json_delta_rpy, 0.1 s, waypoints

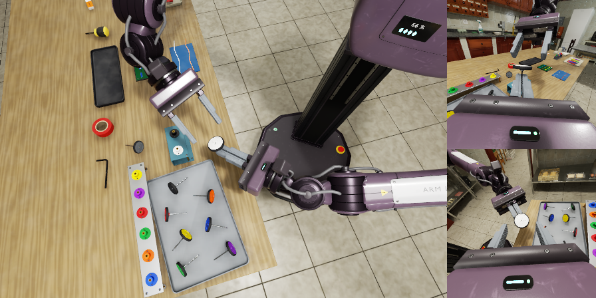R 401 -372 223, 38 77 -52, 84 -52 -15, 61. L 421 -322 179, -17 -98 -11, -98 17 0, 2. Camera 618 -242 703, -36 -14 -92, -34 94 -1

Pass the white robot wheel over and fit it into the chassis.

{"right": {"position": {"x": 8.2, "y": 15.0, "z": -10.0}, "rotation": {"roll": -0.1, "pitch": 0.0, "yaw": 0.0}, "grip": 0.52}, "left": {"position": {"x": 0.5, "y": 0.8, "z": -0.6}, "rotation": {"roll": 0.4, "pitch": 0.0, "yaw": -0.2}, "grip": 0.00}}
